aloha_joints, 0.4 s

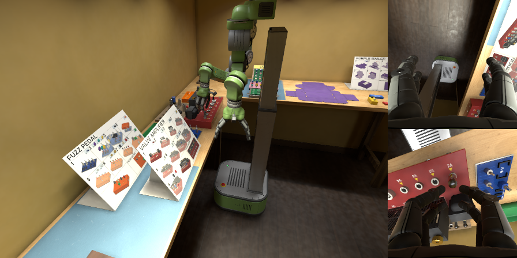R joints -64 0 41 75 110 151 103, 296 181 142, 12 -3 -99, 25 97 0, 25, tips 19 -20 147, 18 21 147, -18 20 147, -18 -20 146. L joints 96 -29 90 53 118 150 -151, 44 574 203, 0 0 -100, 99 12 0, 126, tips 18 74 147, 18 -74 147, -18 -74 147, -18 74 147. Torso joints 839. Base. Camera -44 1382 722, 28 -81 -51, -95 -30 -4
[1.669, -0.510, 1.564, 0.930, 2.066, 2.617, -2.630, 1.00, 0.018, 0.074, 0.147, 0.018, -0.074, 0.147, -0.018, -0.074, 0.147, -0.018, 0.074, 0.147, -1.121, -0.005, 0.718, 1.303, 1.916, 2.635, 1.793, 0.20, 0.019, -0.020, 0.147, 0.018, 0.021, 0.147, -0.018, 0.020, 0.147, -0.018, -0.020, 0.146, 0.839, 0.000, 0.000, 0.000]

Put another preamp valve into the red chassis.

[1.668, -0.512, 1.565, 0.931, 2.066, 2.618, -2.629, 1.00, 0.018, 0.074, 0.147, 0.018, -0.074, 0.147, -0.018, -0.074, 0.147, -0.018, 0.074, 0.147, -0.991, -0.052, 1.143, 0.943, 1.678, 2.879, 1.510, 0.20, 0.019, -0.020, 0.147, 0.018, 0.021, 0.147, -0.018, 0.020, 0.147, -0.018, -0.020, 0.146, 0.839, 0.000, 0.000, 0.000]
